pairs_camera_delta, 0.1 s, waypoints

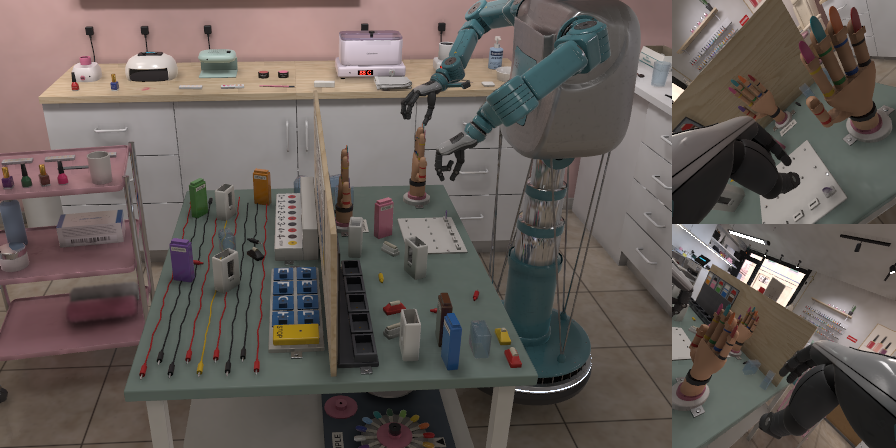R 262 -343 2261, -26 96 7, -82 -18 -54, 58, tips 15 10 124, 21 83 125, 4 83 125. L 317 -135 1985, -2 89 45, 100 -2 9, 5, tips 15 -32 124, 16 -61 126, 7 -44 73. Base. Camera 921, 0 -89 -45

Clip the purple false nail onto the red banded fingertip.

R: position x=+0 y=-1 z=+0 rotation rx=+0.1 ry=+0.2 rz=+0.0 grip=+1 thumb thumb_x=+0 thumb_y=+0 thumb_z=+0 index index_x=+0 index_y=+0 index_z=+0 middle middle_x=+0 middle_y=-1 middle_z=+0 | L: position x=+5 y=+61 z=+15 rotation rx=+0.0 ry=-0.5 rz=+0.1 grip=+1 thumb thumb_x=+0 thumb_y=+1 thumb_z=+0 index index_x=+0 index_y=+0 index_z=+0 middle middle_x=+0 middle_y=+0 middle_z=+0 | base forward=+0 left=+0 turn_left=+0.0
